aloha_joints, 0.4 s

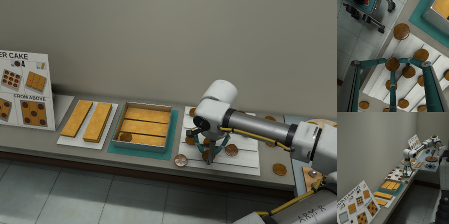R joints 116 66 -121 131 88 -76 65, 472 -287 833, 0 -1 -100, 100 -4 0, 42, tips 0 -28 199, 23 13 199, -23 13 199. Torso joints 277. Base. Camera 8 -210 1610, 64 9 -77, 11 -99 -2
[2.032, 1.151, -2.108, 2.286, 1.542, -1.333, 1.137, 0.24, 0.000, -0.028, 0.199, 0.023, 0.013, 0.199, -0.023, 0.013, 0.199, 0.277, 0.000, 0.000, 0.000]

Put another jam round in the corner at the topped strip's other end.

[2.048, 0.993, -2.026, 2.250, 1.660, -1.383, 1.027, 0.15, 0.000, -0.025, 0.198, 0.018, 0.010, 0.198, -0.017, 0.010, 0.198, 0.277, 0.000, 0.000, 0.000]
